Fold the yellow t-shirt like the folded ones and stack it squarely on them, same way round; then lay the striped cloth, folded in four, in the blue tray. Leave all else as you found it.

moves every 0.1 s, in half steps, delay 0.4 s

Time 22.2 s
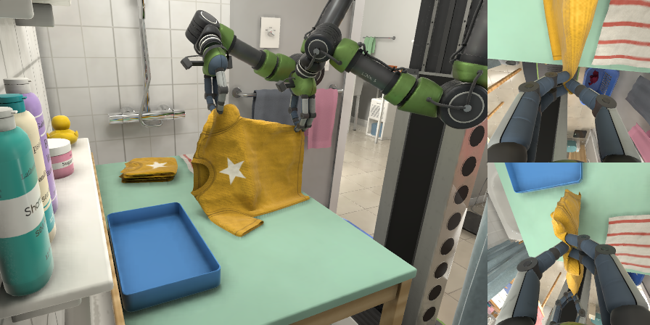C519 R488540465510594467460534585000t500492645i512504646m488504646e552523526 L544555484500600500458500591000t500504645i512493646m488493646e627532443

R496432513487500500500 L493438522
R496432513487500500500 L493436522
R497432513487500500500 L493436522
R497432513487502502500 L493436522
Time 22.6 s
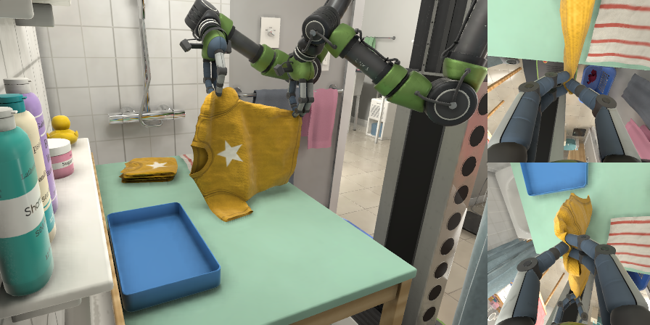C519 R487530467510591461460540583000t500492645i512504646m488504646e550522527 L542545487500600500458500591000t500504645i512493646m488493646e621531446

R497432513487502502500 L491436522
R497432513487500500500 L493438522
R497436513488500499500 L493440522
R498454510 L496456513
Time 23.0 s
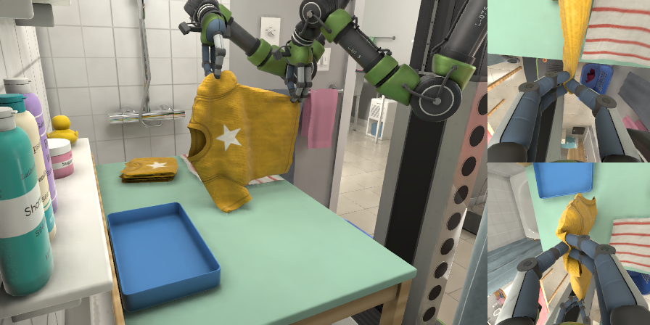C519 R486519469510588454460546580000t500492645i512504646m488504646e547520528 L541536491500600500458500591000t500504645i512493646m488493646e614529449

R500472504496500500500 L499474507
hold
hold
hold
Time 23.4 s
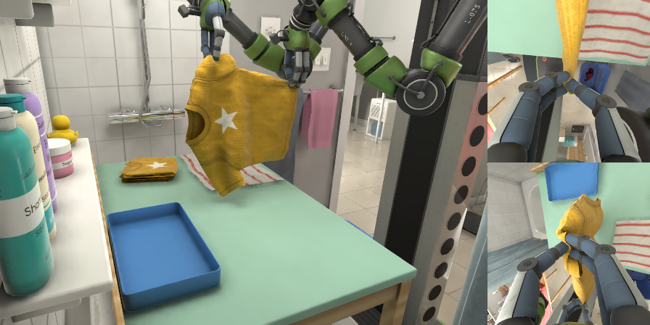C519 R485510471509585449460550577000t500492645i512504646m488504646e543519529 L539527494500600500458500591000t500504645i512493646m488493646e607527453

hold
L503498501
hold
hold
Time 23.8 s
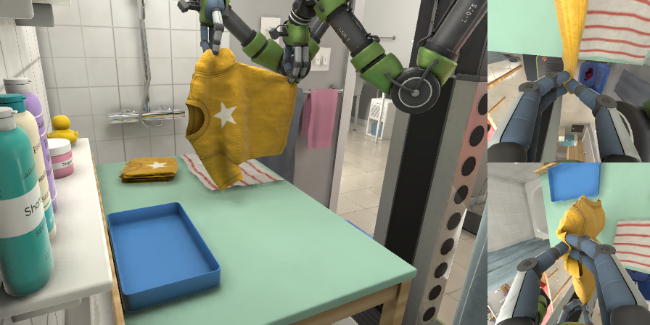C519 R485508471509585448460551576000t500492645i512504646m488504646e543518529 L539525494500600500458500591000t500504645i512493646m488493646e606526453

R503498496 L503498501
hold
hold
hold
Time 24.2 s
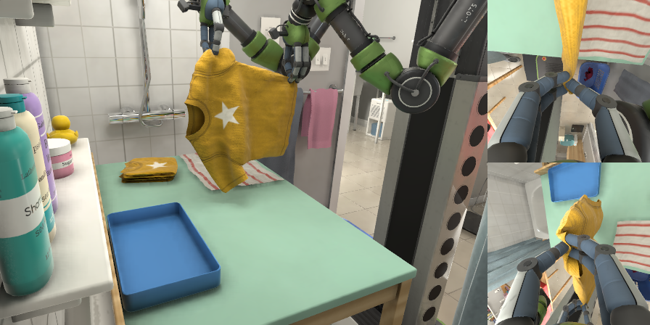C519 R485508471509585448460551576000t500492645i512504646m488504646e543518529 L539525495500600500458500591000t500504645i512493646m488493646e606526453

hold
hold
hold
hold
